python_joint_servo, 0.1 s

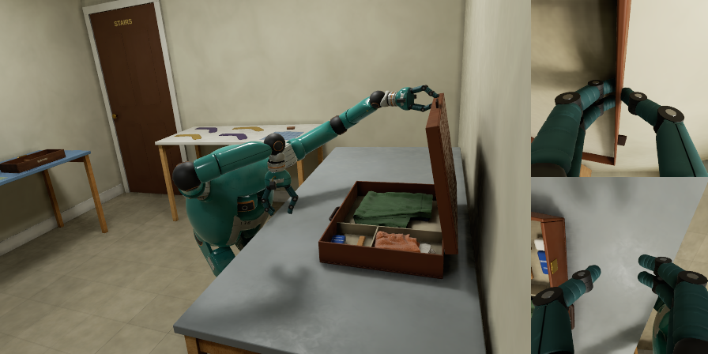R joints 140 63 -77 102 -65 99 32, 472 -104 970, -1 -1 -100, -76 -66 1, 46, tips 0 -32 146, 12 31 147, -12 31 146. L joints 140 109 -79 89 -120 33 38, 662 531 1258, 99 15 3, -3 -2 100, 0, tips 0 8 145, 12 -8 146, -12 -9 147. Torso joints 313. Base. Camera 1458 -863 1506, -77 55 -31, 61 79 -10
right.servo_j([2.441, 1.092, -1.339, 1.786, -1.135, 1.726, 0.558])
right.gripper.move(0.046)
right.move_thumb(0.000, -0.032, 0.146)
right.move_index(0.012, 0.031, 0.147)
right.move_middle(-0.012, 0.031, 0.146)
left.servo_j([2.437, 1.895, -1.387, 1.561, -2.089, 0.580, 0.671])
left.gripper.move(0.000)
left.move_thumb(0.000, 0.008, 0.145)
left.move_index(0.012, -0.008, 0.146)
left.move_middle(-0.012, -0.009, 0.147)
torso.move(0.313)
base.move(0.000, 0.000, 0.000)

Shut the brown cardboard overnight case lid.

right.servo_j([2.441, 1.093, -1.339, 1.787, -1.135, 1.726, 0.557])
right.move_middle(-0.012, 0.031, 0.147)
left.servo_j([2.426, 1.937, -1.379, 1.644, -2.147, 0.581, 0.740])
left.move_thumb(0.000, -0.015, 0.132)
left.move_index(0.012, 0.010, 0.137)
left.move_middle(-0.012, 0.011, 0.136)
